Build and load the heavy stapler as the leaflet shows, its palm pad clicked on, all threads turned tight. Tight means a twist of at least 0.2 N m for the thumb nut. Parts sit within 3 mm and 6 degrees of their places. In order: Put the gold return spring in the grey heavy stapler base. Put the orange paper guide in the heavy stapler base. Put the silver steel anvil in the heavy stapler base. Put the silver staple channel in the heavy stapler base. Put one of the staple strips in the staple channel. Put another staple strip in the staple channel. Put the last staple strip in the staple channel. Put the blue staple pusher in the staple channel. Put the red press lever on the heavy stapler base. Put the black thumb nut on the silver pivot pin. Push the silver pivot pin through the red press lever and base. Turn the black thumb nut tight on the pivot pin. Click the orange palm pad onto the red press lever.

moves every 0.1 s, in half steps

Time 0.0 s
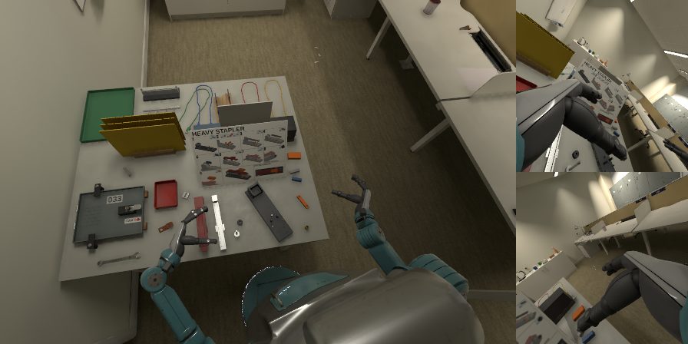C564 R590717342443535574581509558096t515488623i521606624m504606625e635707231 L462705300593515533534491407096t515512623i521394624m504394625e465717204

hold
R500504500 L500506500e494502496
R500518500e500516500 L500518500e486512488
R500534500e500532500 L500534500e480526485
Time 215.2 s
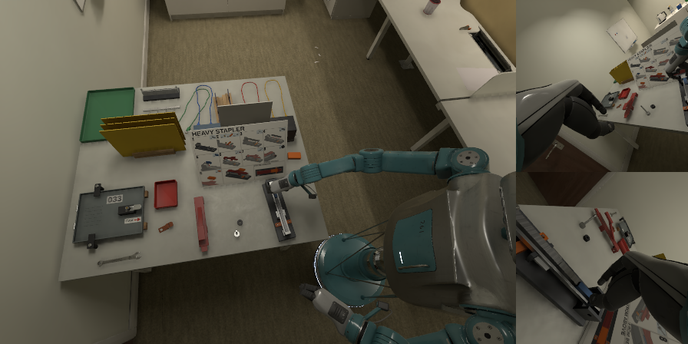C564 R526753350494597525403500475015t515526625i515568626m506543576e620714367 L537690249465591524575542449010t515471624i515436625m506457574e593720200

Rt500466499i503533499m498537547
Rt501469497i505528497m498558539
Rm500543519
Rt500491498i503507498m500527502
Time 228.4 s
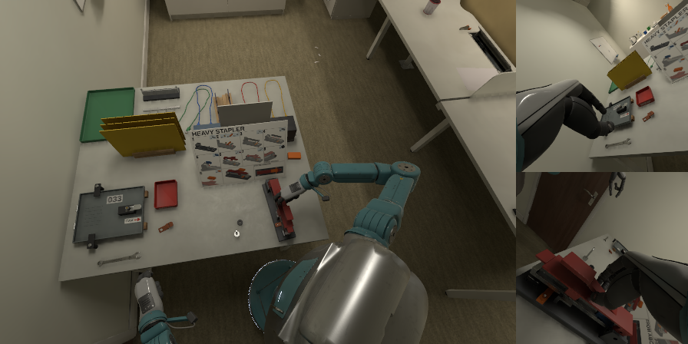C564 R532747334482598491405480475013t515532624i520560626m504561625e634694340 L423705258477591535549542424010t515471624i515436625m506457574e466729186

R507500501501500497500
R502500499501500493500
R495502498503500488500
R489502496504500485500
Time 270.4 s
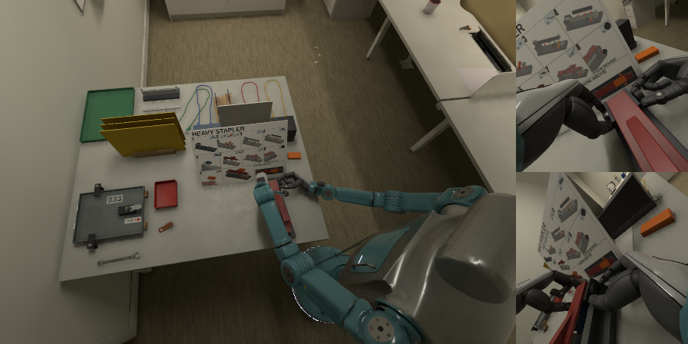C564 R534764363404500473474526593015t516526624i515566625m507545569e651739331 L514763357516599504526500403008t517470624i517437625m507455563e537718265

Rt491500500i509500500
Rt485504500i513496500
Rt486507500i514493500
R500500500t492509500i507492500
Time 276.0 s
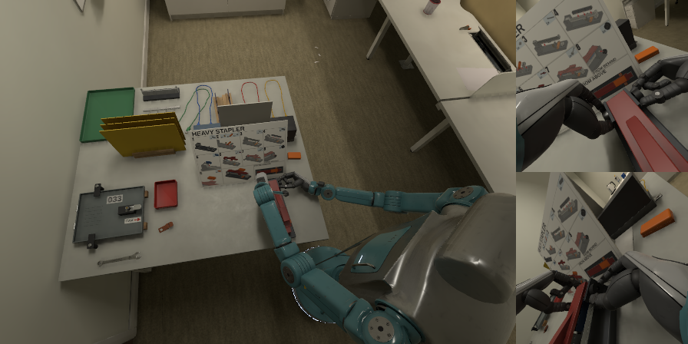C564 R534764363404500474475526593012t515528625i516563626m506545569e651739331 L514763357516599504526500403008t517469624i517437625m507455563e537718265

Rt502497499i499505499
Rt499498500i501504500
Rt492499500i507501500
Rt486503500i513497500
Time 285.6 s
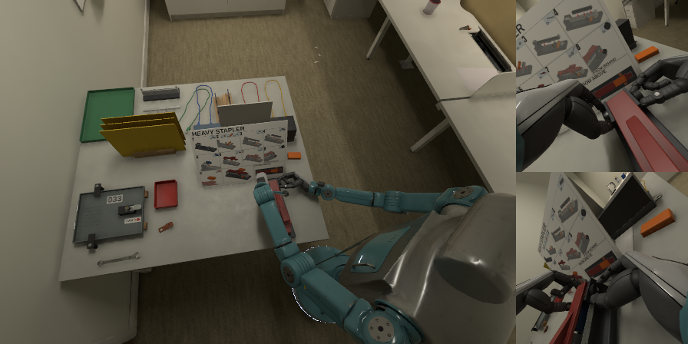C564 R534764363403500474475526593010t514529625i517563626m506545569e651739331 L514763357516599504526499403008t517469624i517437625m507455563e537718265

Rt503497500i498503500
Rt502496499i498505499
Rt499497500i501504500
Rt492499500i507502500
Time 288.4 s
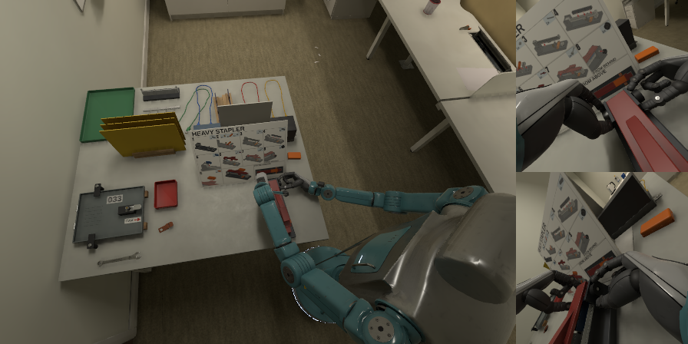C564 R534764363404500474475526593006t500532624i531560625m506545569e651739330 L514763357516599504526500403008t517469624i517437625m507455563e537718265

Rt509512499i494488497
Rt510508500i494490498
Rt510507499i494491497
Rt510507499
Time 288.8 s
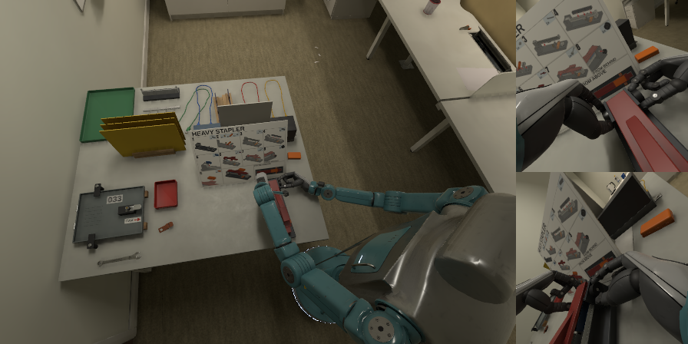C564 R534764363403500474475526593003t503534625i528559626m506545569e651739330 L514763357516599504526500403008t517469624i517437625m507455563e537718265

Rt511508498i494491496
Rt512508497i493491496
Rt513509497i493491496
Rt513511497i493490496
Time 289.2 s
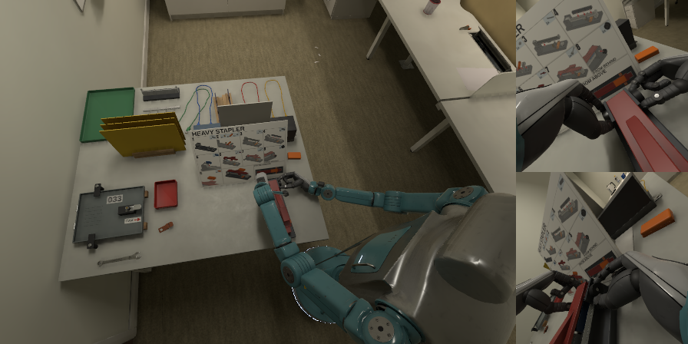C564 R534764363403500474475526593009t508530625i523561626m506545569e651739330 L514763357516599504526500403008t517469624i517437625m507455563e537718265

Ri494489496
Rt509513496
Rt504501499i498501500
Rt502497499i499503500
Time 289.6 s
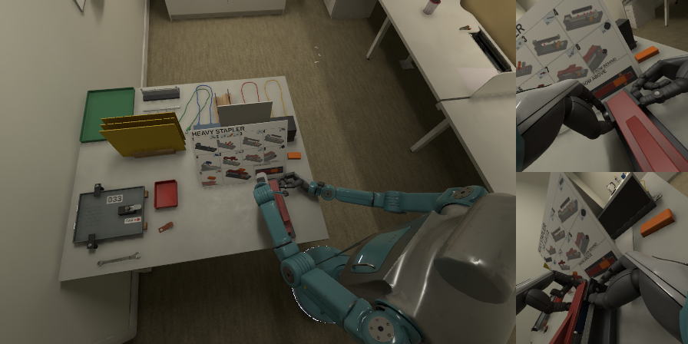C564 R534764363403500474475526593011t517528625i515563625m507545569e651739330 L514763357516599504526499403008t517469624i517437625m507455563e537718265

Rt500497499i499505500
Rt497498500i502504500
Rt491500500i509501500
Rt485504500i514497500
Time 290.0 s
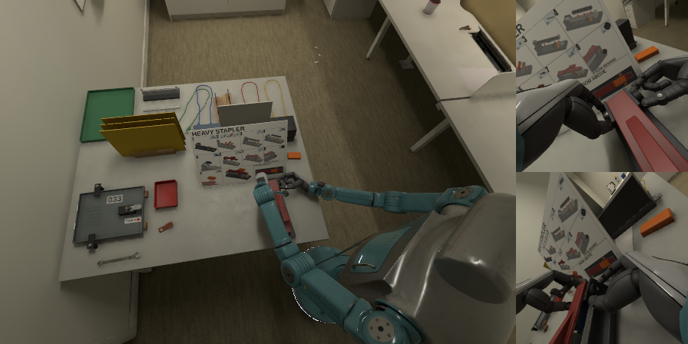C564 R534764362404500474475526593016t513525624i518567625m507545569e651739330 L514763357516599504526500403008t517469624i517437625m507455563e537718265

Rt485507500i514494500
Rt492508500i507493500
Rt502510500i500491499
Rt508512499i494488497
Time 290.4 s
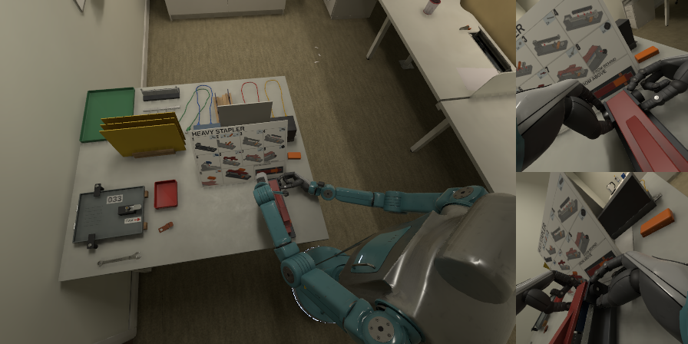C564 R534764363404500474475526593004t501533625i530559625m506545569e651739330 L514763357516599504526500403008t517469624i517437625m507455563e537718265

Rt509511498i493488496
Rt510507499i495492497
Rt510506499i495492497
Rt511506499i494492497
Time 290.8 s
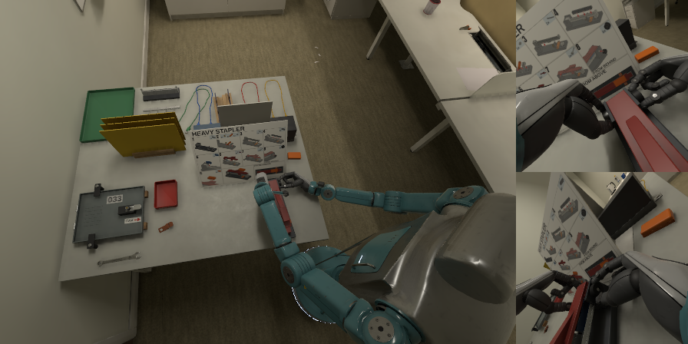C564 R534764363403500474475526593002t504534625i528558625m506545569e651739330 L514763357516599504526500403008t517469624i517437625m507455563e537718265

Rt511507498i493492497
Rt512508497i493492496
Rt512510496i494491496
Rt511511496i495490496
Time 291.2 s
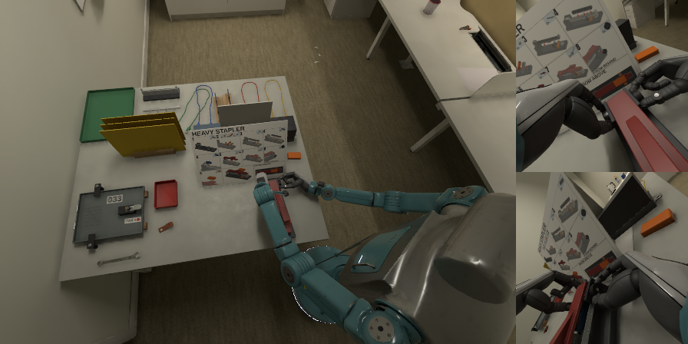C564 R534764363403500474475526593009t510530625i520562625m506545569e651739331 L514763357516599504526499403008t517469624i517437625m507455563e537718265

Rt509512496
hold
Rt503499500i498503500
Rt502496500i498506500
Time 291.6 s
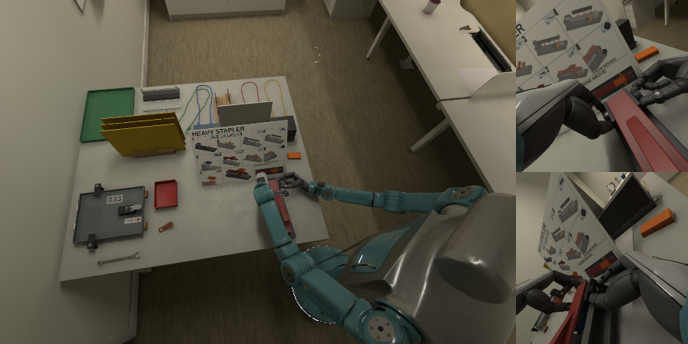C564 R534764363403500474475526593011t516528625i516563625m506545569e651739330 L514763357516599504526499403008t517469624i517437625m507455563e537718265

Rt500496500i500505500 Lt504476491i503525490
R498500501t494498500i506503500
Rt487502499i512498500
R498498501t484507499i514495500
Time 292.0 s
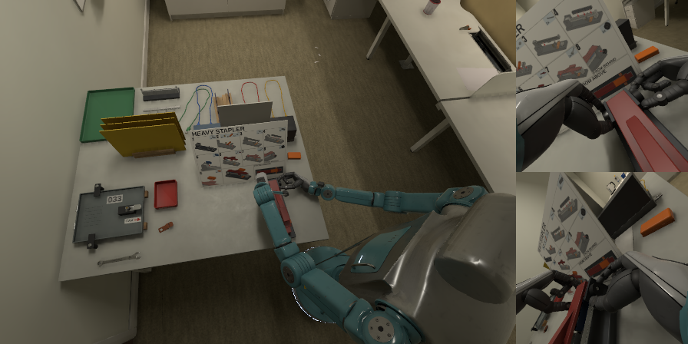C564 R534764363404500474475526593016t511525624i521566625m506545569e651739331 L514763357516599504526500403008t517469624i517437625m507455563e537718265

Rt489508500i510493500
Rt498509500i503492499
Rt506511499i496489498
Rt509512499i493488497
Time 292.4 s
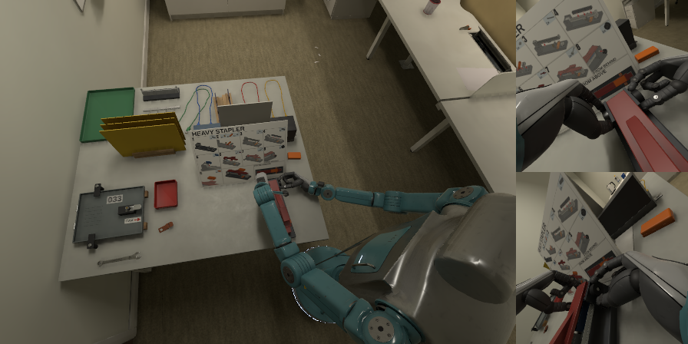C564 R534764363404500474475526593002t502535624i530558625m506545569e651739330 L514763357516599504526500403008t517469624i517437625m507455563e537718265

Rt510507500i494491498
Ri495492497
Rt511507499i495492497
Rt511507498i494492497
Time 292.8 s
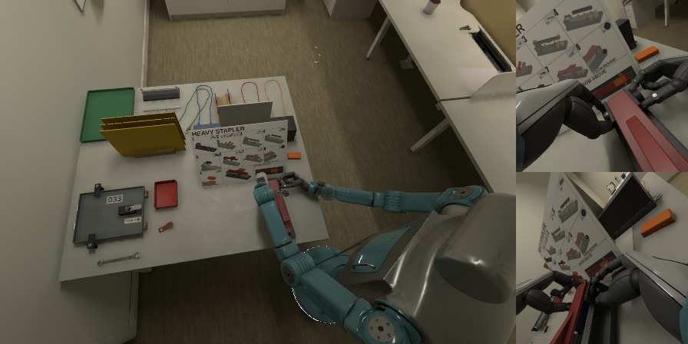C564 R534764363403500474475526593003t504534625i527558625m506545569e651739331 L514763357516599504526500403008t517469624i517437625m507455563e537718265

Rt512508497i493492496
Rt512509497i493492496
Rt512511496i494491496
Rt512512496i496490496
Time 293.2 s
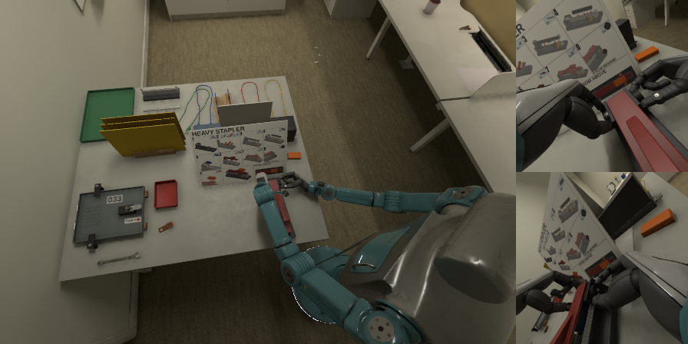C564 R534764363403500474475526593009t510529625i519562625m506545569e651739331 L514763357516599504526500403008t517469624i517437625m507455563e537718265

Ri498489497
Rt505500500i497502500
Rt503497499i498505500
Rt502497500
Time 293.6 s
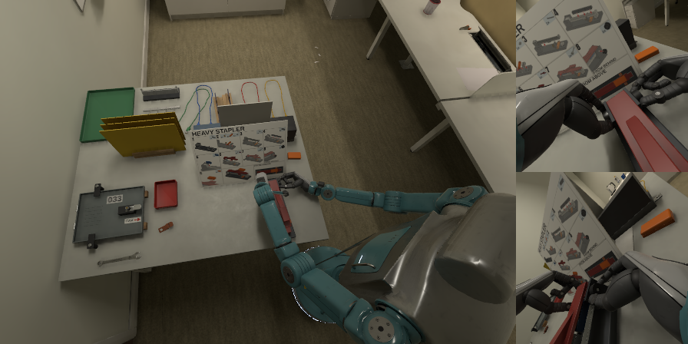C564 R534764363403500474475526593013t516527625i515564625m507545569e651739330 L514763357516599504526500403008t517469624i517437625m507455563e537718265

Rt496498500i503503500
Rt489501500i509501500
Rt485505500i514497501
Rt486507499i513494500
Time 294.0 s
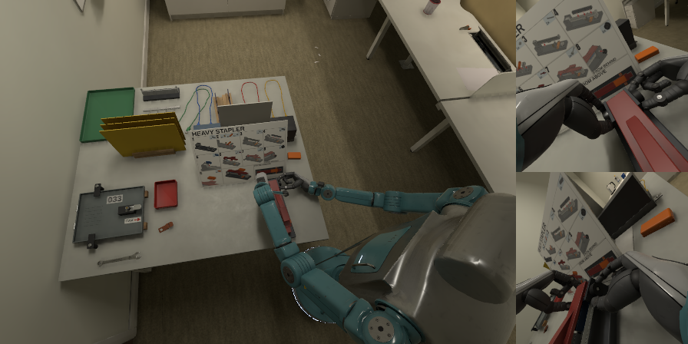C564 R534764363404500474475526593014t507526624i524565625m506545569e651739330 L514763357516599504526500403008t517469624i517437625m507455563e537718265

Rt494508500i506492500
Rt503510499i499491498
Rt509512499i494488497
Rt511508500
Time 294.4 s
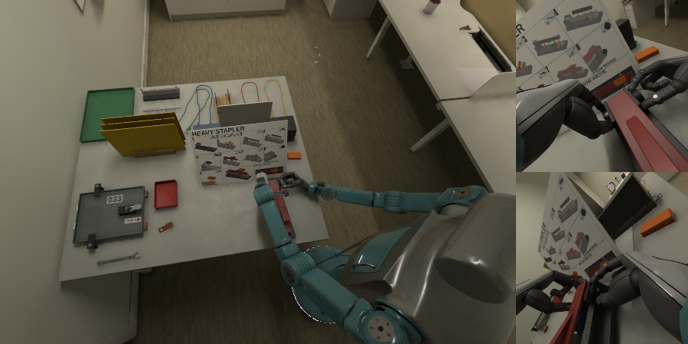C564 R534764363403500474475526593002t502535624i529558625m506545569e651739330 L514763357516599504526500403008t517469624i517437625m507455563e537718265

hold
Rt510507499i494492497
Rt510507498i493492497
Rt512508497i493492496
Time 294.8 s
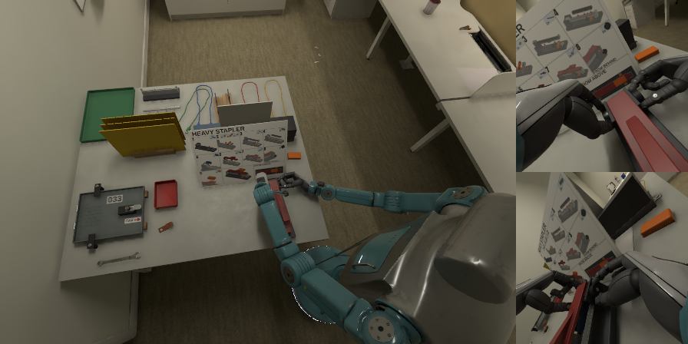C564 R534764363403500474475526593004t504533625i526559626m506545569e651739331 L514763357516599504526500403008t517469624i517437625m507455563e537718265

Rt512509497i493492496
Rt513510497i494491496
Rt512512497i495490497
Rt511513497i497489497
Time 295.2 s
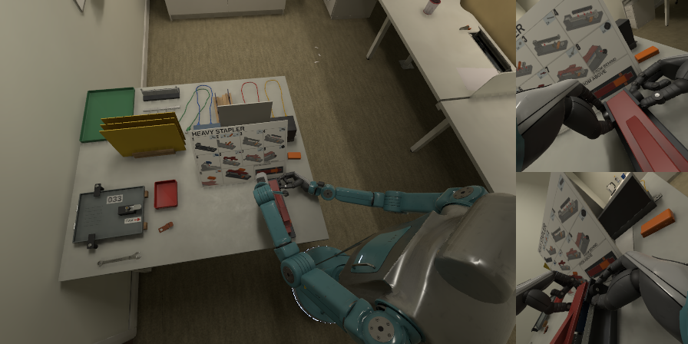C564 R534764363403500474475526593010t511528625i518562625m506545569e651739331 L514763357516599504526500403008t517469624i517437625m507455563e537718265

Rt506501499i497501500
Rt504498499i498503500
Rt503497499i499505500
Rt500498500i501504500
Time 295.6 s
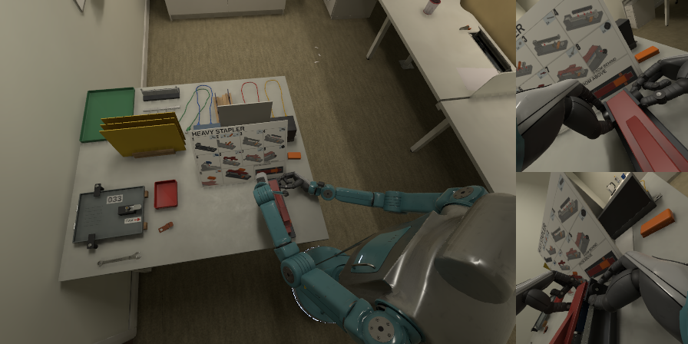C564 R534764363403500474475526593014t516526624i515564625m507545569e651739330 L514763357516599504526500403008t517469624i517437625m507455563e537718265

Rt492500500i507502500
Rt486504500i513498500
Rt484507500i514494500
Rt491508500i509493500
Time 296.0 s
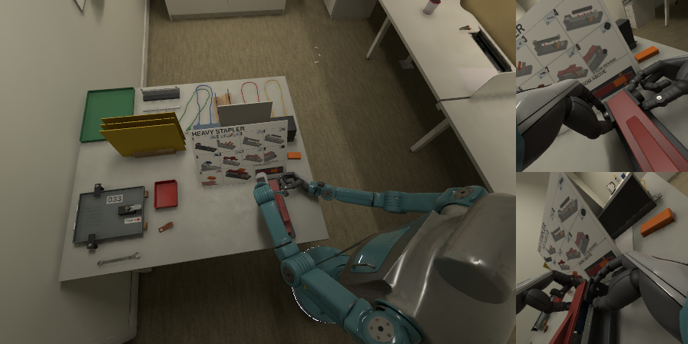C564 R534764363403500474475526593012t504528625i527563625m506545569e651739330 L514763357516599504526500403008t517469624i517437625m507455563e537718265

Rt500510499i501492499
Rt507512499i495490498
Rt509512499i493488497
Rt510507499i494491497
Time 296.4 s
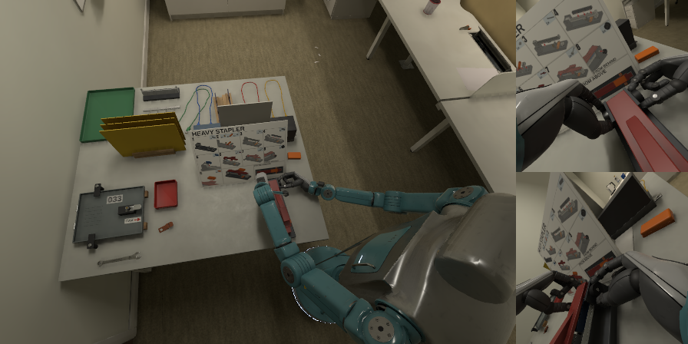C564 R534764363403500474475526593002t502535624i529558626m506545569e651739330 L514763357516599504526500403008t517469624i517437625m507455563e537718265

Rt511507499
Rt511507498i494492496
Rt512508498i494492496
Rt512509497i493491496
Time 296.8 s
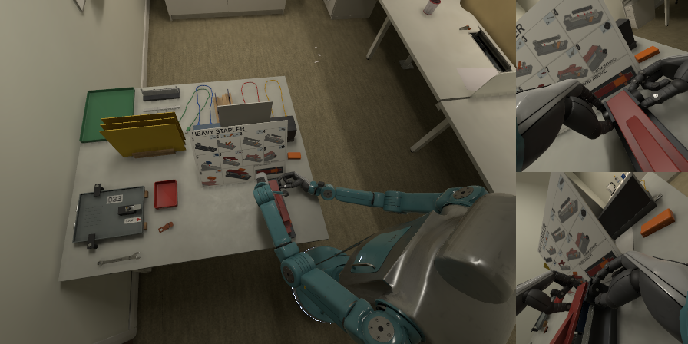C564 R534764363403500474475526593006t505532624i525560625m506545569e651739331 L514763357516599504526500403008t517469624i517437625m507455563e537718265

Rt513509497i494491496
Rt512511497i494490497
Rt511512497
hold
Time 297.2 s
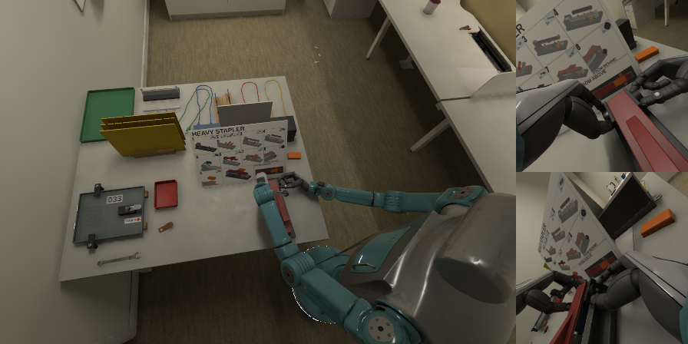C564 R534764363403500474475526593010t514529625i517563626m506545569e651739331 L514763357516599504526500403008t517469624i517437625m507455563e537718265

Rt504499499i498502500
Rt502496499i498505500
Rt501496500
Rt495498500i504504500
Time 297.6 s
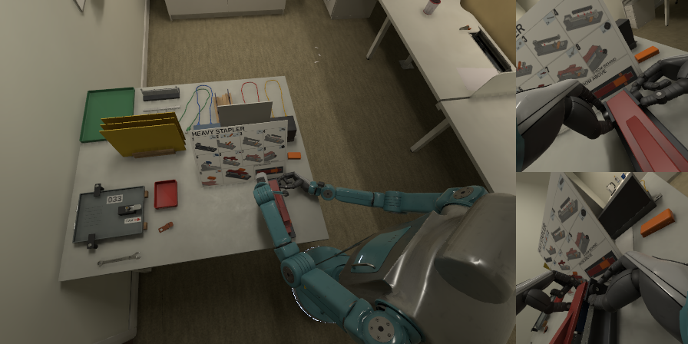C564 R534764363403500474475526593015t517525624i515565625m507545569e651739330 L514763357516599504526500403008t517469624i517437625m507455563e537718265

Rt488502500i511500500
Rt484506500i514496500
Rt488508500i512493500
Rt496509500i504492500
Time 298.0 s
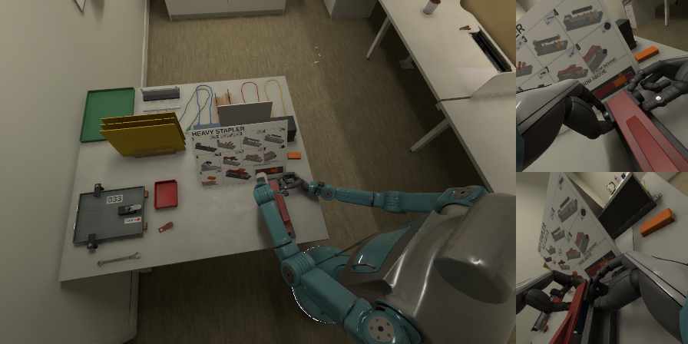C564 R534764363403500474475526593010t501529625i529562625m506545569e651739330 L514763357516599504526500403008t517469624i517437625m507455563e537718265

Rt504511499i497490498
Rt509512498i493488497
Rt510507499i494491497
Rt510506499
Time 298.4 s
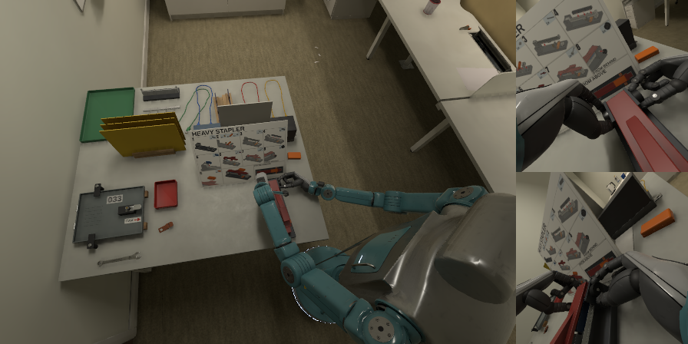C564 R534764363403500474475526593001t502535624i528557625m506545569e651739330 L514763357516599504526500403008t517469624i517437625m507455563e537718265

Rt511506499i495492497
Rt511507498i494492496
Rt511508497i493492496
Rt512509497i494492496
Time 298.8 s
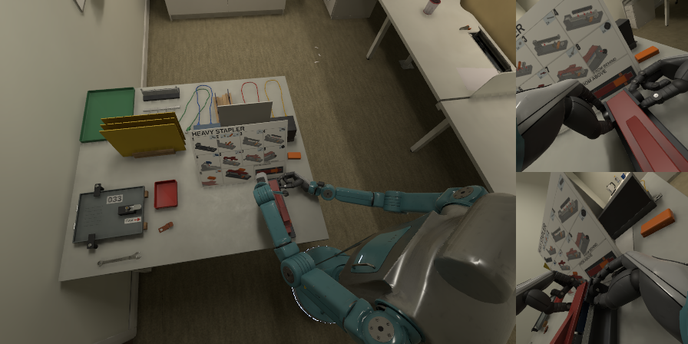C564 R534764363403500474475526593006t506531624i524560625m506545569e651739331 L514763357516599504526500403008t517469624i517437625m507455563e537718265

Rt512511497i495491497
Rt511512497i495490497
hold
Rt505500500i497501500
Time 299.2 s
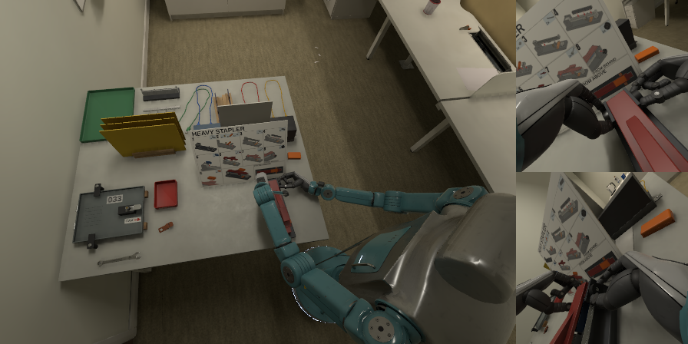C564 R534764363403500474475526593010t514529625i516562626m506545569e651739331 L514763357516599504526500403008t517469624i517437625m507455563e537718265

Rt503497499i499504500
Rt502496499i499505500
Rt498498499i502504500
Rt490500500i508502500
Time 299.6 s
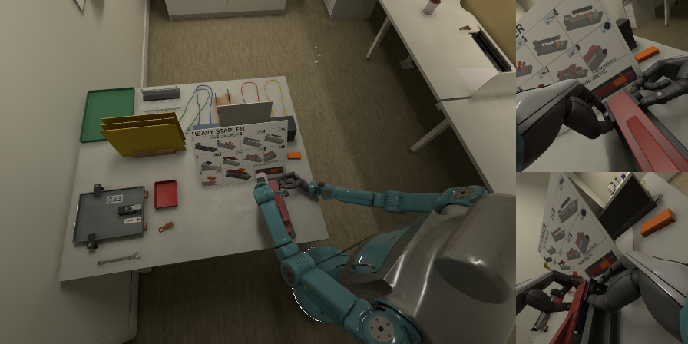C564 R534764363403500474475526593015t517525624i516565625m507545569e651739330 L514763357516599504526500403008t517469624i517437625m507455563e537718265

Rt485504500i513498500
Rt485507500i514494500
Rt493508500i508493500
Rt501510500i500491499
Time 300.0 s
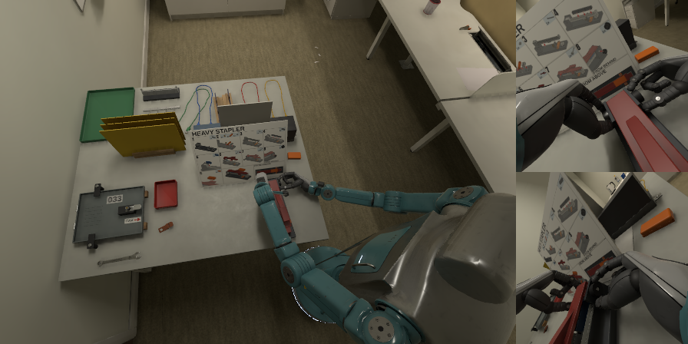C564 R534764363403500474475526593007t500531624i531560625m506545569e651739330 L514763357516599504526500403008t517469624i517437625m507455563e537718265

Rt508512499i494489498
Rt509511499i493488497
Rt510507499i495492497
Rt510506499i495492497
